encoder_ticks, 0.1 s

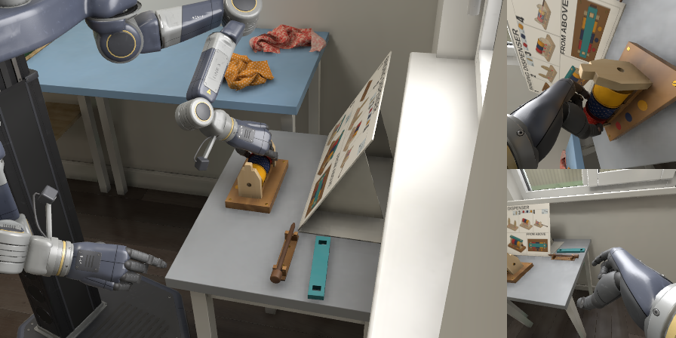R joints -4 2 35 119 59 -92 -8, 406 -161 135, 7 70 -71, 97 11 20, 53, tips 15 0 124, 15 93 125, 6 43 74, -10 41 66, -21 40 59. L joints 49 88 -127 122 31 -99 88, 378 325 67, -15 59 -79, -97 -25 -1, 35, tips 14 -11 124, 15 -77 125, 6 -45 63, -10 -43 56, -22 -41 51. Torso joints 480. Base. Camera 1034 -723 895, -45 69 -57, 86 51 -5
2007,2067,2441,3403,2722,999,1958,53,15,0,124,15,93,125,6,43,74,-10,41,66,-21,40,59,2611,3048,603,3433,2401,925,3047,35,14,-11,124,15,-77,125,6,-45,63,-10,-43,56,-22,-41,51,480,0,0,2048

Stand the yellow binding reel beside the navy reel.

2007,2067,2441,3403,2722,999,1958,53,15,0,124,15,93,125,6,44,73,-10,40,65,-21,40,59,2618,3047,599,3434,2395,935,3048,20,15,-24,123,16,-64,123,6,-45,63,-11,-43,55,-21,-41,51,480,0,0,2048
